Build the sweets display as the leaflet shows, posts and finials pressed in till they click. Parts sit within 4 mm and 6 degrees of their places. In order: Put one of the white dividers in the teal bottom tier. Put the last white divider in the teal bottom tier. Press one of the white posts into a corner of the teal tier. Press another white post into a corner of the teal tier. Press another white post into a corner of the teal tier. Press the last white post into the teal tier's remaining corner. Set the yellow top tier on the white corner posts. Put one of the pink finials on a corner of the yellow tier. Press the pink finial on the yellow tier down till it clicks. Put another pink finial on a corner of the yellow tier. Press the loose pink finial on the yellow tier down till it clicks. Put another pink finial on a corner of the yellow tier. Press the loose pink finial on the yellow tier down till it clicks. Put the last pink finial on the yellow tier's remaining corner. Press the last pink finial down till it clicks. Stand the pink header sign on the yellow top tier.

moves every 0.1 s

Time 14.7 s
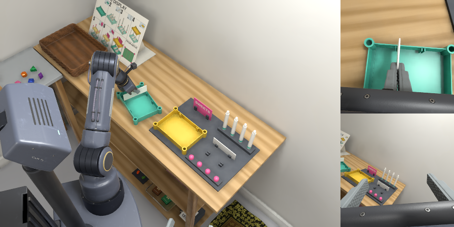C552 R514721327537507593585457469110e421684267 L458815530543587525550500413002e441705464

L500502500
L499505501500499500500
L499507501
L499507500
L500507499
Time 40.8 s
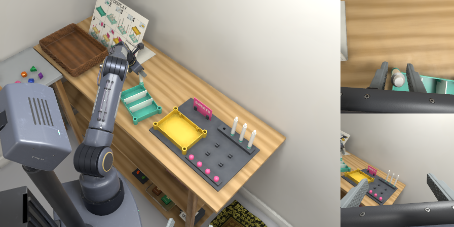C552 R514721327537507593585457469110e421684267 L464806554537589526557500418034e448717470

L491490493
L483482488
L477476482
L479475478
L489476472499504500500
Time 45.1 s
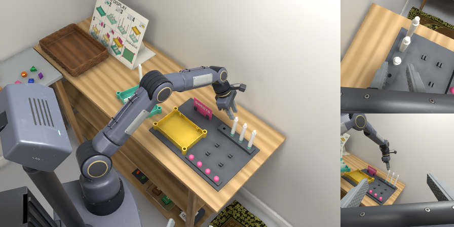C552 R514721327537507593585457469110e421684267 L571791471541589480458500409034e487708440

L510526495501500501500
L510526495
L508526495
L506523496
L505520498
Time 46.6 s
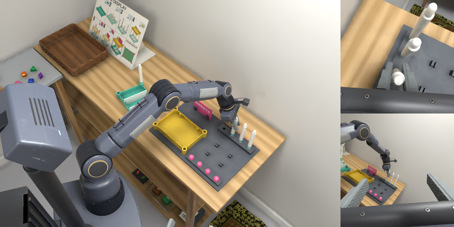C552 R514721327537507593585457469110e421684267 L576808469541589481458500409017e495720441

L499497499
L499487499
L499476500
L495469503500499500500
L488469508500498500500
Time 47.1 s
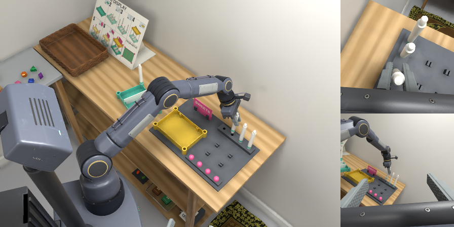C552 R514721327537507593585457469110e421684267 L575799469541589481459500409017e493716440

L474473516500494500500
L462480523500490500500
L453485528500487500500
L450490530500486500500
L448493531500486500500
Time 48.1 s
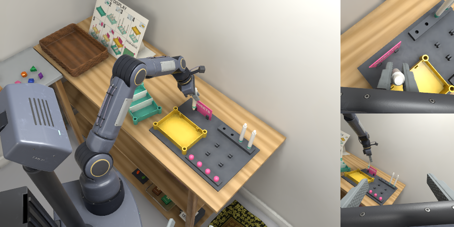C552 R514721327537507593585457469110e421684267 L528789498545589501502500400017e466693444

L447498528500487500500
L447498526500486500500
L446498525500486500500
L445498523500486501500
L443499522500486501500
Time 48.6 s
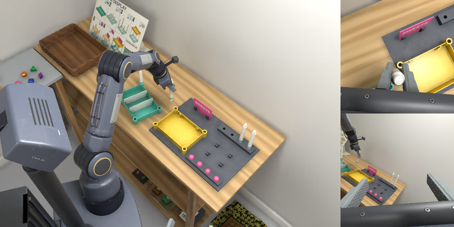C552 R514721327537507593585457469110e421684267 L501788511543589512526500403017e454689445

L443499519500486500500
L442499517500486500500
L441499515500486500500
L441499512500486500500
L441499511500485500500
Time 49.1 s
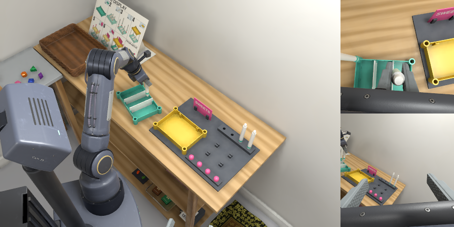C552 R514721327537507593585457469110e421684267 L471788520539589522550500413017e444687446

L441500508500485501500
L441500507501485501500
L440501505500485500500
L441501503500484500500
L444503502500484500500
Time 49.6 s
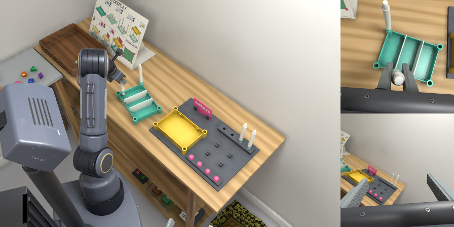C552 R514720327537507593585457469110e421684267 L441789523532589532571500430017e437686446

L449504502500485500500
L460506503500488500500
L474507504500492501500
L487509506500496501500
L495509507500498500500
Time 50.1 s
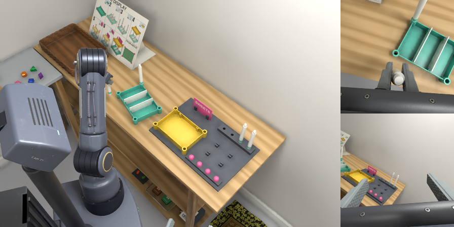C552 R514720327537507593585457469110e421684267 L425793525526589536582500442017e435689449

L500508506
L502505505501500500500
hold
L501500500
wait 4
L501499499
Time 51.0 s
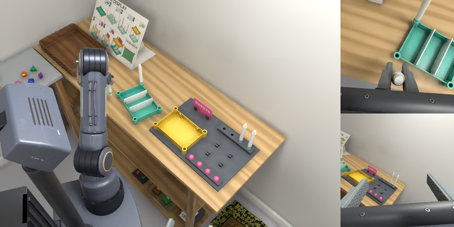C552 R514720327537507593585457469110e421684267 L426795527526589537582500442017e435691452

hold
hold
hold
L506503507
L512506516
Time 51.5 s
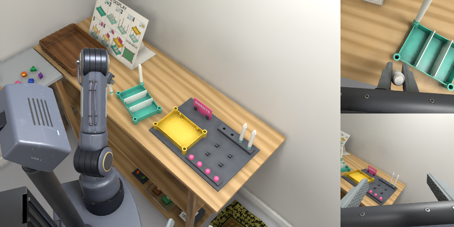C552 R514720327537507593585457469110e421684267 L427796529526589537582500442017e436691452

L517509521
L516510521
L511511514
L505513507
L501514502
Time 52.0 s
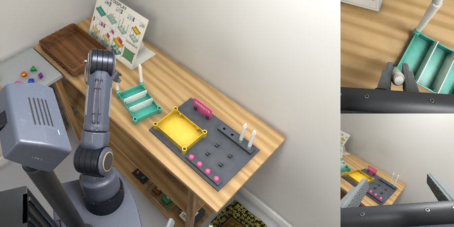C552 R514720327537507593585457469110e421684267 L433802537526589537582500442017e439699459

L500513500
L501513499
L501512500
L501515500
L502519501
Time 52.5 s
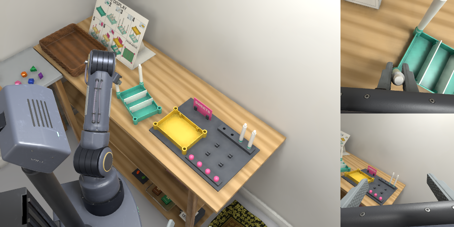C552 R514721326537507593585457469110e421684267 L433805537526589537582500443017e439701461

L502519501
L502518501
L501512500
L500505499
L500499498
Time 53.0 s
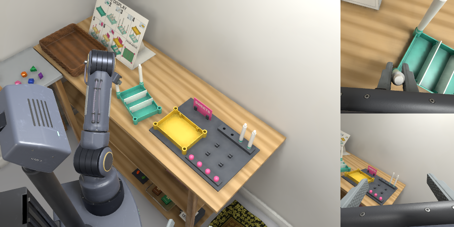C552 R514721326537507593585457469110e421684267 L433805537527589538582500443017e439701461

L500495498
L500494498
hold
hold
hold
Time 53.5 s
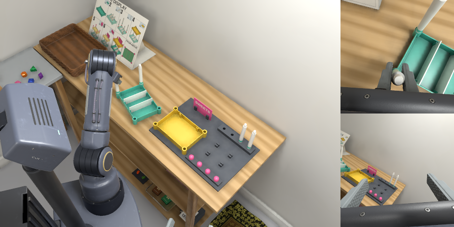C552 R514720327537507593585457469110e421684267 L433804537525589537582501442017e440700460

hold
hold
hold
hold
hold
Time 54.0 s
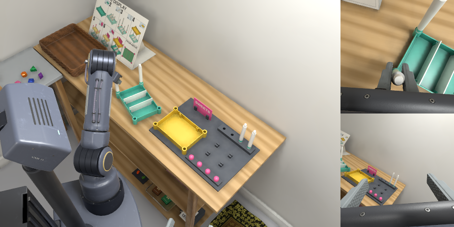C552 R514720327537507593585457469110e421684267 L433804537525589537582501442017e439700460

hold
hold
hold
hold
L500502499
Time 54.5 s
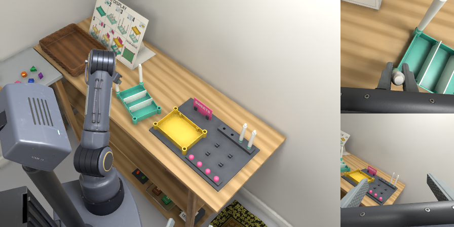C552 R514720327537507593585457469110e421684267 L433804537525589537582501442017e439700460

L500506499500500499517
L500505498
L500504498
hold
L500500499
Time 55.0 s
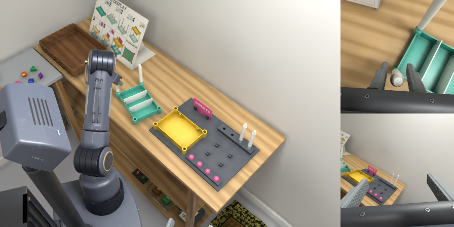C552 R514721327537507593585457469110e421684267 L433806537526589537582500442034e439701461

hold
L499497497
L494491491
L488484483
L485478477
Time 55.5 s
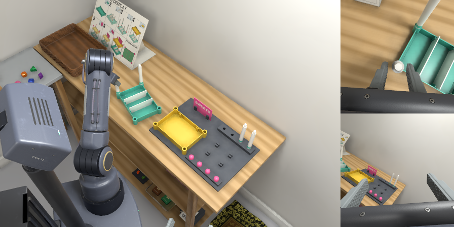C552 R514720327537507593585457469110e421684267 L430802533526589537582500442034e438698458

L487476475
L497476473500503500500
L510479472499506500500
L527481473499510500500
L541483475500513500500
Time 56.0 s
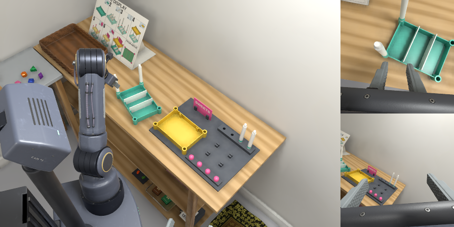C552 R514720327537507593585457469110e421684267 L435791519530589534576500434034e435686446

L551486479500515500500
L555489482500515500500
L555491485500514500500
L555492485500514499500
L555492485500514499500
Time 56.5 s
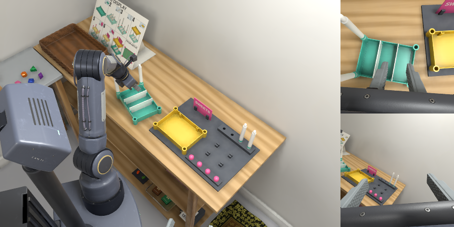C552 R514721327537507593585457469110e421684267 L462786511538589526556500417034e437681439

L556492484500514500500
L556492483500514500500
L554493483500514499500
L554494482500514499500
L555494482500514500500
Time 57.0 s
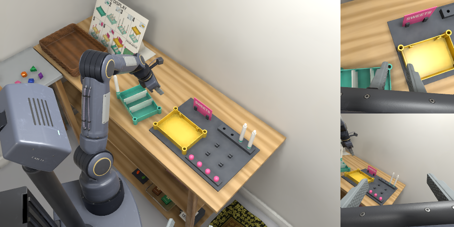C552 R514721327537507593585457469110e421684267 L491783502543589516534500406034e442681437

L555494481500514500500
L554494480500513500500
L552495479500513499500
L553496478500514499500
L552496479500514499500
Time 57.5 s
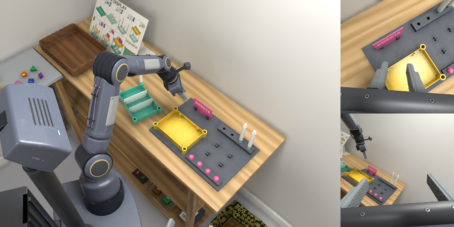C552 R514721327537507593585457469110e421684267 L519781492546589505510500401034e452684438

L552496477500513500500
L551497477500513500500e524511503
L551497476500513499500
L550498476500513499500
L551498474500514499500
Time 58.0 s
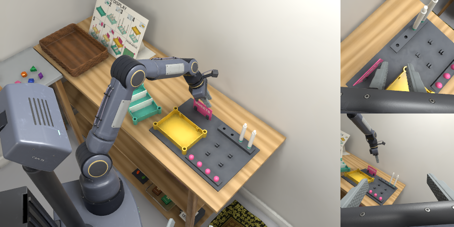C552 R514721327537507593585457469110e421684267 L546780480546589494486500401034e466689439

L550499473500514500500
L548500474500514500500
L548502473500514499500
L546504474500514499500
L536507478500511499500
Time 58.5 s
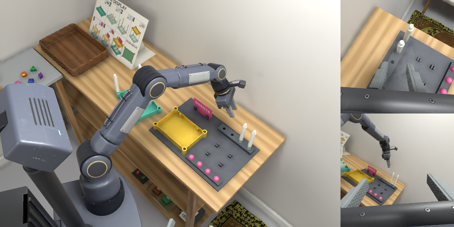C552 R514721327537507593585457469110e421684267 L571781467543589482462500407034e482701438

L528510482500507500500
L518512489501504500500
L512513492
L507511496500500499500
L503507498
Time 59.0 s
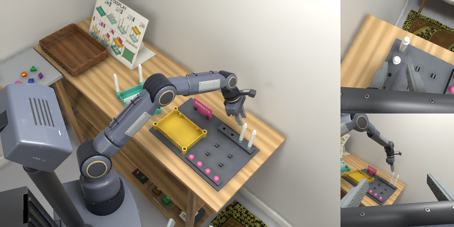C552 R514721327537507593585457469110e421684267 L578787462542589481458500409034e490709437

L500503500
hold
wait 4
L498499500
hold
hold
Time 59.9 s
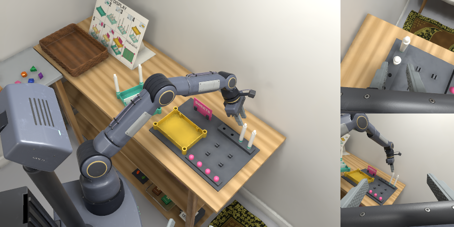C552 R514721327537507593585457469110e421684267 L578788463542589481458500409034e490709437

hold
L503508498
L507518496
L510526495500500501500
L511527495
L509526495
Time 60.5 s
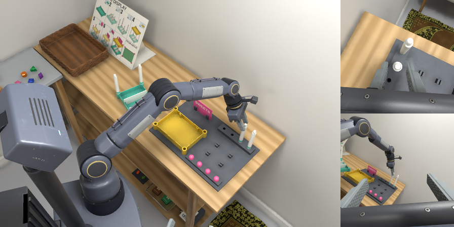C552 R514721327537507593585457469110e421684267 L582798461541589481458500409034e495716437

L506523496
L505520497
L504518498
L502511498
hold
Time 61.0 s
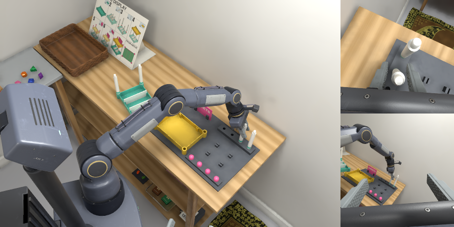C552 R514721327537507593585457469110e421684267 L585808460541589481458500409034e498723437

hold
L499499499500500500466
hold
hold
hold
L499499500
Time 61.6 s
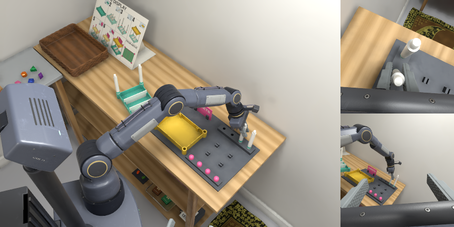C552 R514721327537507593585457469110e421684267 L585808459541589481458500409018e498723437

hold
L499497500
L499488500
L499477500
L495470502
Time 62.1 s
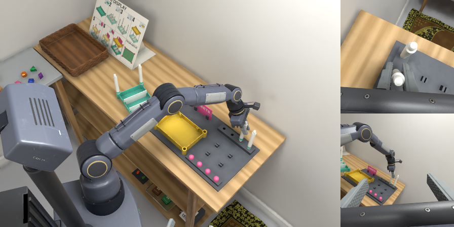C552 R514721327537507593585457469110e421684267 L585804459541589481458500409017e498721437

L489470505500498500500
L476475511500495500500
L464480517500491500500
L454486522500489500500
L450491524500488500500
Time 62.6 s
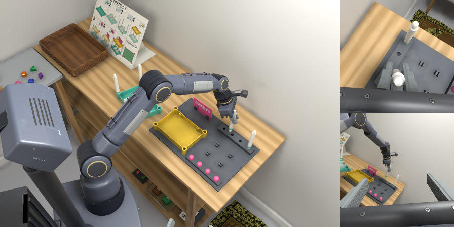C552 R514721327537507593585457469110e421684267 L572792466543589485468500405017e487706438

L448495524500488500500
L448496523500489501500
L448497522500490501500
L448497521500490500500
L446497521500489500500
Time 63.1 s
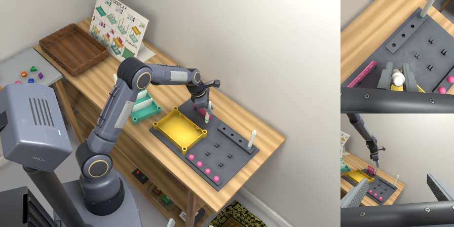C552 R514721327537507593585457469110e421684267 L546791478545589494488500401017e470693440

L446498520499489500500
L447498519500489500500
L445498519500489501500
L446498518500489501500
L445498518500489500500
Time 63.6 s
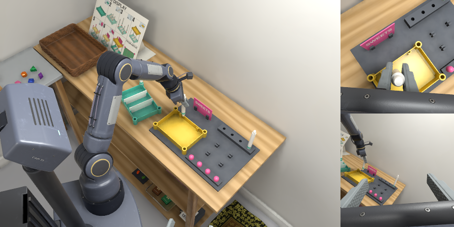C552 R514721327537507593585457469110e421684267 L515790489545589504510500400017e455686441

L445498518500489500500
L446499516500489500500
L445500517500489501500
L447500516500489501500
L450501516500488500500
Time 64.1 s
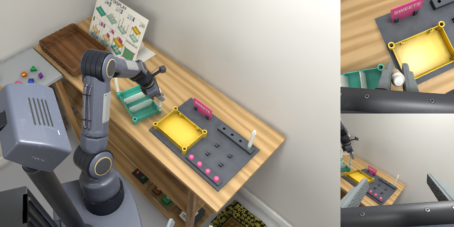C552 R514721327537507593585457469110e421684267 L488790498543589513529500404017e442682439

L455502515500488500500
L468504512500491500500
L481506510500494501500
L492508508500496501500
L498508507
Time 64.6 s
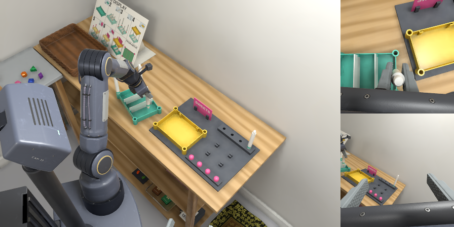C552 R514721327537507593585457469110e421684267 L476793504541589518541500409017e440683441

L502507504500499500500
L504505502
L503502501
hold
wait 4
L500500498
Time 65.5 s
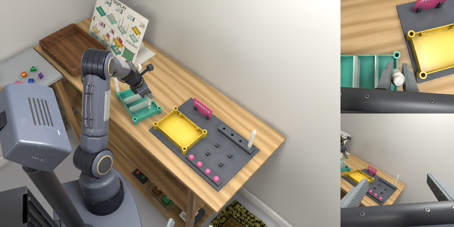C552 R514721327537507593585457469110e421684267 L477795505541589518542500409017e441684443

hold
hold
hold
L510502504501500499500
L520506509
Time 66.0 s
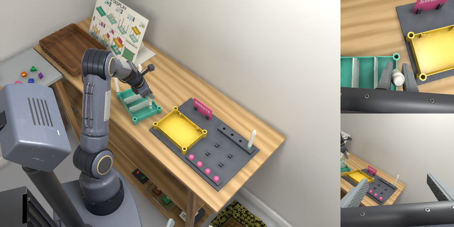C552 R514720327537507593585457469110e421684267 L479796506542589519542500409017e442685443

L526509512
L524510511501500500500
L517511508
L509512504
L503513501
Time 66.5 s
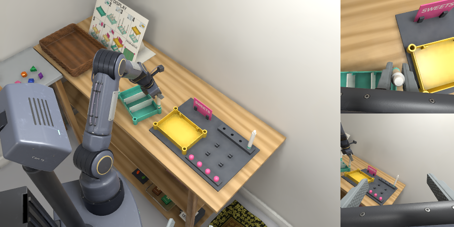C552 R514721327537507593585457469110e421684267 L488801510541589520542500409017e449691449

L501514499
L500514499
L501514500
L501514500
L502518500
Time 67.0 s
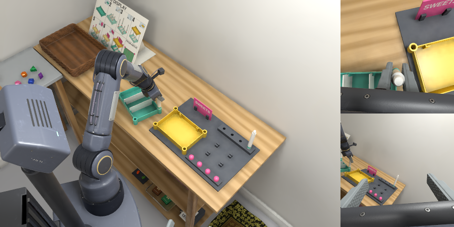C552 R513721326537507593585457469110e421684267 L489806510542589520542501409017e450693452

L502519500
L501518500
L500511499
L499503499
L498498498
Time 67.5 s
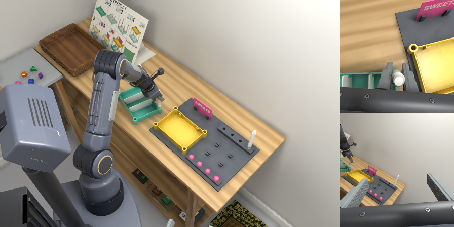C552 R514721327537507593585457469110e421684267 L489806510543588520542500409017e449694452

L498493498
hold
L499494500
hold
hold
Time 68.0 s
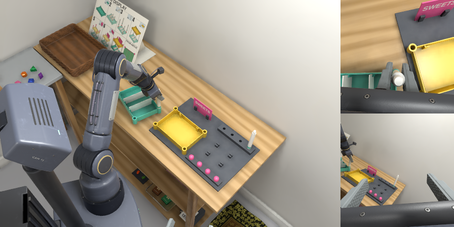C552 R514720327537507593585457469110e421684267 L489804510542589519542500409017e449692451

hold
hold
hold
hold
hold
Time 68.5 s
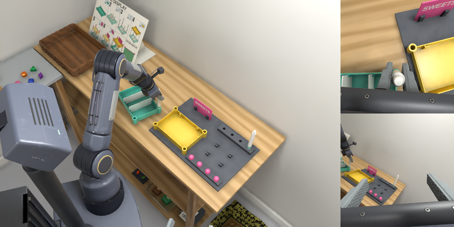C552 R514720327537507593585457469110e421684267 L489804510542589519542500409017e449692451

hold
hold
hold
hold
hold
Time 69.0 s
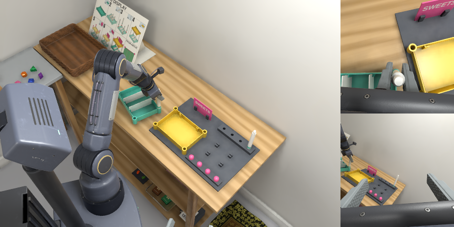C552 R514720327537507593585457469110e421684267 L489804510542589519542500409017e449692451

hold
hold
hold
hold
hold
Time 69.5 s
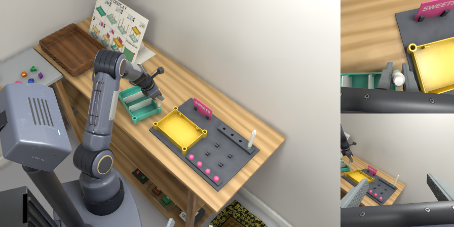C552 R514721327537507593585457469110e421684267 L489804510542589519542500409017e449692451

hold
hold
L499503499
L499507499501500501517
L499506499
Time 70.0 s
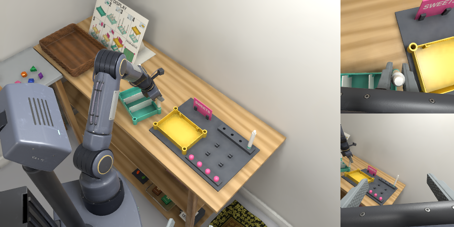C552 R514720327537507593585457469110e421684267 L489806510542588520542500409017e449693452

hold
hold
hold
hold
L498498498500500500500
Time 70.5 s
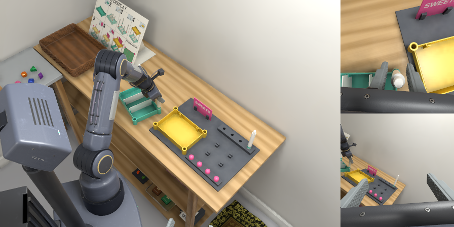C552 R514721327537507593585457469110e421684267 L489807510542589520542501409034e449693452

L490491495
L481482491
L475476487
L475474483500501500500
L485476476500503500500
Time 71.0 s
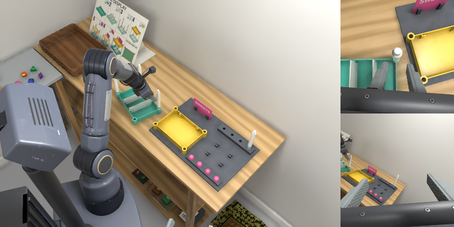C552 R514720327537507593585457469110e421684267 L479797504542589520541501409034e442686445

L497477471500506500500
L516481469499508500500
L531485471499509501500
L545488474500510501500
L551490478500510500500
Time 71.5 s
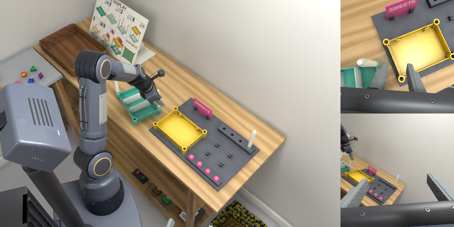C552 R514721327537507593585457469110e421684267 L492789490544589513527501404034e439680436

L556492479500509500500
L557492480500509500500e519504502
L555493481500509500500
L556493481500509500500
L555494480500509500500
